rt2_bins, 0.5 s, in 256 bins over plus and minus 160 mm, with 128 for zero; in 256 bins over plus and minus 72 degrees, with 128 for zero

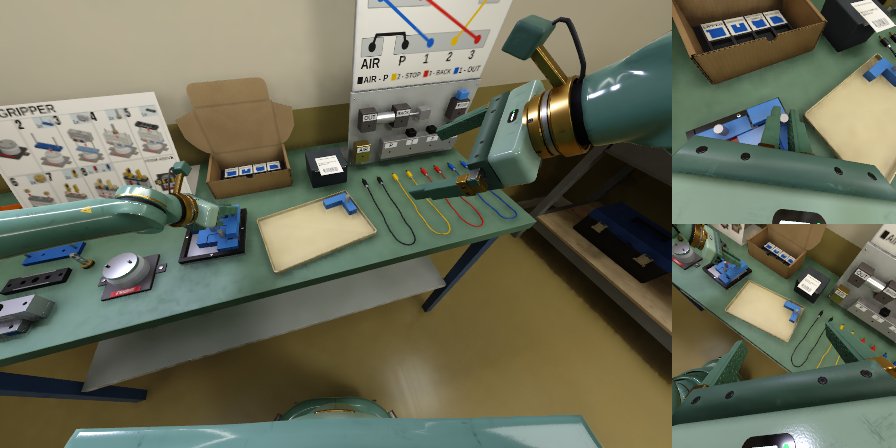R 435 -153 304, 54 51 -67, 82 -48 29, 110. L 569 270 73, 67 -30 -68, -41 -91 -1, 12. Base. Camera 152 -1 498, 64 -1 -76, -2 -100 0

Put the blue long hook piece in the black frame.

0 128 128 128 128 128 128 0 127 128 118 128 128 128 255 128 128 128
